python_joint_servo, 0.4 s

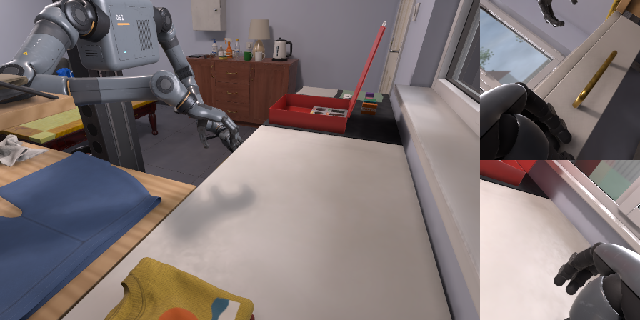R joints 13 60 -31 116 42 -44 21, 574 -225 879, 15 8 -99, 88 44 17, 61, tips 16 8 123, 27 85 124, 6 86 124, -16 86 121. L joints 0 35 -51 87 51 23 -39, 496 101 673, 67 -27 -69, -47 57 -68, 11, tips 16 -33 124, 25 -60 125, 6 -61 125, -14 -60 121. Torso joints 662. Base. Camera 900 -874 1199, -33 82 -47, 93 37 0
right.servo_j([0.222, 1.042, -0.537, 2.019, 0.727, -0.771, 0.371])
right.gripper.move(0.061)
right.move_thumb(0.016, 0.008, 0.123)
right.move_index(0.027, 0.085, 0.124)
right.move_middle(0.006, 0.086, 0.124)
right.move_ring(-0.016, 0.086, 0.121)
left.servo_j([-0.007, 0.603, -0.891, 1.526, 0.892, 0.393, -0.680])
left.gripper.move(0.011)
left.move_thumb(0.016, -0.033, 0.124)
left.move_index(0.025, -0.060, 0.125)
left.move_middle(0.006, -0.061, 0.125)
left.move_ring(-0.014, -0.060, 0.121)
torso.move(0.662)
base.move(0.000, 0.000, 0.000)

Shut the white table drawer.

right.servo_j([0.226, 1.040, -0.539, 2.015, 0.728, -0.772, 0.369])
right.gripper.move(0.062)
left.servo_j([0.029, 0.597, -0.897, 1.494, 0.896, 0.393, -0.660])
left.move_middle(0.006, -0.060, 0.124)
left.move_ring(-0.015, -0.068, 0.123)
